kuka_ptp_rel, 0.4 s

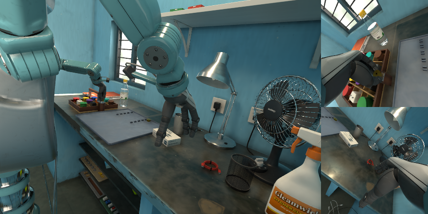R joints 24 147 -57 127 -1 15 118, 302 -500 206, 0 0 -100, 100 0 0, 96, tips 15 -12 123, 21 106 124, 4 106 125. L joints 79 54 -81 114 43 -98 103, 503 302 93, 1 -2 -100, -70 -71 1, 18, tips 15 -30 124, 21 -64 126, 4 -62 125. Torso joints 330. Base. Camera -10 -728 376, 71 66 -25, 70 -70 13

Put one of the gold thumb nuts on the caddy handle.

R: PTP_REL {A1 -0.07, A2 -0.02, A3 0.06, A4 -0.03, A5 0.01, A6 -0.01, A7 0.03}
L: PTP_REL {A1 -0.40, A2 -0.07, A3 -0.17, A4 -0.24, A5 -0.40, A6 0.39, A7 0.11}
L: GRIP(3.7)
